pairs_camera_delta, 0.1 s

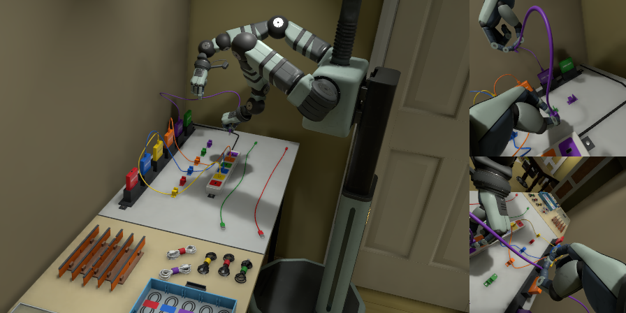R -140 -229 1927, -9 88 46, -25 43 -87, 0, tips 16 34 91, 18 44 92, 5 38 53, -9 36 47. L -19 -111 1957, -3 61 79, 97 20 -12, 0, tips 13 -31 105, 14 -46 105, 5 -38 54, -8 -36 48. Base. Camera 945, 10 -88 -46

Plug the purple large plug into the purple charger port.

R: position x=+0 y=+0 z=+0 grip=+1 thumb thumb_x=-1 thumb_y=+6 thumb_z=-3 index index_x=-1 index_y=-6 index_z=-4 middle middle_x=+0 middle_y=+0 middle_z=+0 ring ring_x=+0 ring_y=+0 ring_z=+0 | L: position x=+3 y=+32 z=+8 rotation rx=+0.1 ry=-0.1 rz=+0.0 thumb thumb_x=+1 thumb_y=-8 thumb_z=-2 index index_x=+1 index_y=+7 index_z=-2 middle middle_x=+0 middle_y=+0 middle_z=+0 ring ring_x=+0 ring_y=+0 ring_z=+0 | base forward=+0 left=+0 turn_left=+0.0
